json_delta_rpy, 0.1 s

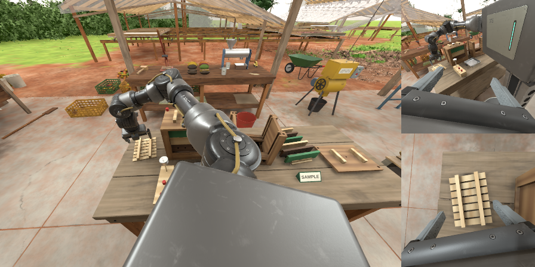R 587 -537 941, 23 -32 -92, -81 -58 0, 110. L 338 186 1200, -24 -95 -22, -88 30 -36, 110. Base. Head -73 41. Camera 74 -81 1485, 22 -73 -65, -96 -28 0

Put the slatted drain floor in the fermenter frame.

{"right": {"position": {"x": 2.1, "y": -3.7, "z": -7.8}, "rotation": {"roll": 0.3, "pitch": 0.1, "yaw": -1.1}}}
